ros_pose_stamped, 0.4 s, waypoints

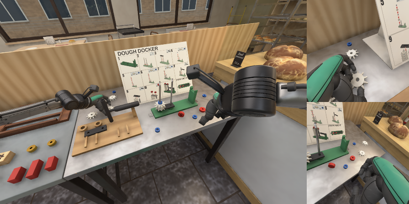R 498 -101 127, 12 23 -97, 87 -50 -1, 18, tips 17 24 107, 17 70 108, 7 44 74, -10 40 66, -22 39 60. L 610 344 7, 17 -42 -89, -93 -37 0, 29, tips 16 -16 107, 16 -77 108, 6 -43 74, -10 -40 66, -22 -39 59. Base. Head 10 24. Camera 214 16 417, 75 16 -64, 17 -98 -5
right_pose: {position: {x: 0.4978, y: -0.1015, z: 0.1269}, orientation: {x: -0.858, y: -0.497, z: -0.110, w: 0.069}}
right_gripper: {position: 0.0178}
right_thumb: {thumb_x: 0.0166, thumb_y: 0.0239, thumb_z: 0.1066}
right_index: {index_x: 0.0170, index_y: 0.0698, index_z: 0.1083}
right_middle: {middle_x: 0.0065, middle_y: 0.0436, middle_z: 0.0741}
right_ring: {ring_x: -0.0100, ring_y: 0.0402, ring_z: 0.0664}
right_little: {little_x: -0.0216, little_y: 0.0387, little_z: 0.0595}
left_pose: {position: {x: 0.6104, y: 0.3444, z: 0.0073}, orientation: {x: 0.806, y: -0.546, z: 0.192, w: 0.128}}
left_gripper: {position: 0.0293}
left_thumb: {thumb_x: 0.0162, thumb_y: -0.0161, thumb_z: 0.1070}
left_index: {index_x: 0.0160, index_y: -0.0775, index_z: 0.1077}
left_middle: {middle_x: 0.0063, middle_y: -0.0435, middle_z: 0.0741}
left_ring: {ring_x: -0.0099, ring_y: -0.0405, ring_z: 0.0659}
left_little: {little_x: -0.0217, little_y: -0.0392, little_z: 0.0592}
base: {forward: 0.0000, left: 0.0000, turn_left: 0.000}
head: {pan: 0.174, tilt: 0.419}

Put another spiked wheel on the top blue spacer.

right_pose: {position: {x: 0.4978, y: -0.1014, z: 0.1272}, orientation: {x: -0.858, y: -0.497, z: -0.110, w: 0.069}}
right_gripper: {position: 0.0177}
right_index: {index_x: 0.0170, index_y: 0.0693, index_z: 0.1082}
right_middle: {middle_x: 0.0066, middle_y: 0.0436, middle_z: 0.0742}
right_ring: {ring_x: -0.0100, ring_y: 0.0402, ring_z: 0.0663}
right_little: {little_x: -0.0215, little_y: 0.0400, little_z: 0.0584}
left_pose: {position: {x: 0.6100, y: 0.3452, z: 0.0069}, orientation: {x: 0.808, y: -0.544, z: 0.188, w: 0.126}}
left_gripper: {position: 0.0241}
left_thumb: {thumb_x: 0.0167, thumb_y: -0.0211, thumb_z: 0.1065}
left_index: {index_x: 0.0165, index_y: -0.0720, index_z: 0.1077}
left_middle: {middle_x: 0.0063, middle_y: -0.0434, middle_z: 0.0744}
left_ring: {ring_x: -0.0099, ring_y: -0.0404, ring_z: 0.0663}
left_little: {little_x: -0.0214, little_y: -0.0392, little_z: 0.0597}
base: {forward: 0.0002, left: -0.0001, turn_left: 0.001}
head: {pan: 0.172, tilt: 0.419}
